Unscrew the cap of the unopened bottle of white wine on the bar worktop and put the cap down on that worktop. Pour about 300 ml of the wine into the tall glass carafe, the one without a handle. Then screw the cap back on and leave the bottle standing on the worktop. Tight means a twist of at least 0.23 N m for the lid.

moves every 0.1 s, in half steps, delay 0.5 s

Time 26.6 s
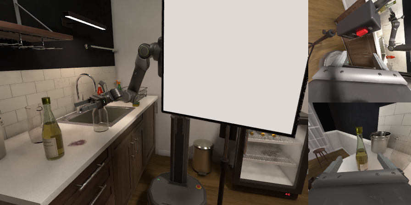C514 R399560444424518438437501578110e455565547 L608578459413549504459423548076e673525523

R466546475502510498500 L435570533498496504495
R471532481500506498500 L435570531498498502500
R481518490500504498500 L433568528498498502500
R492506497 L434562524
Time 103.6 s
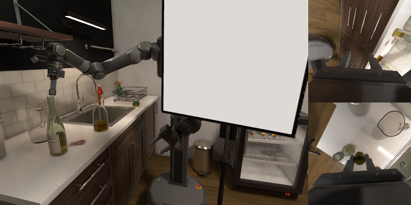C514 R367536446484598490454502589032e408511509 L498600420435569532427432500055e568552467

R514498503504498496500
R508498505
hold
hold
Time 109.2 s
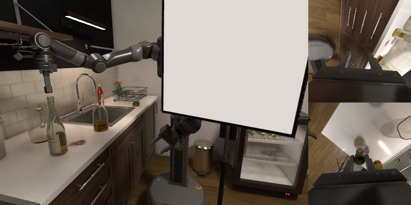C514 R374533433500600501442499581032e415501490 L498600420435569532427432500055e568552467

hold
hold
hold
hold
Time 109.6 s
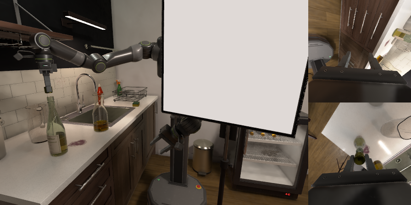C514 R374533433500600501442499581032e415501490 L498600420435569532427432500055e568552467

hold
hold
hold
hold
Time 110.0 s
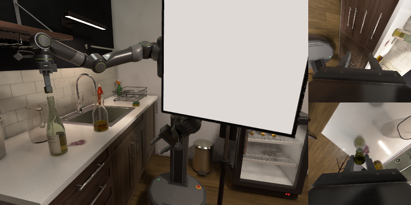C514 R374533433500600501442499581032e415501490 L498600420435569532427432500055e568552467

hold
hold
hold
hold
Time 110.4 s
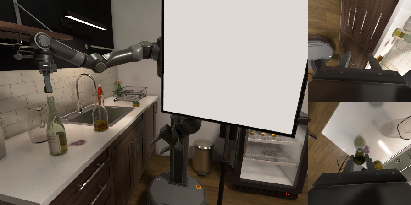C514 R374533433500600501442499581032e415501490 L498600420435569532427432500055e568552467

hold
hold
hold
hold
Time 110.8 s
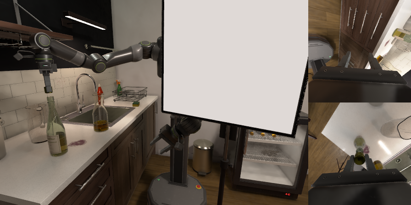C514 R374533433500600501442499581032e415501490 L498600420435569532427432500055e568552467

hold
hold
hold
hold
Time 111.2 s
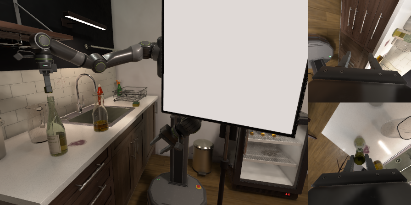C514 R374533433500600501442499581032e415501490 L498600420435569532427432500055e568552467

hold
hold
hold
hold
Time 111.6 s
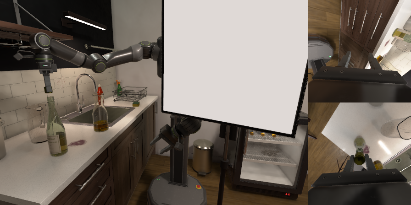C514 R374533433500600501442499581032e415501490 L498600420435569532427432500055e568552467

hold
hold
hold
hold
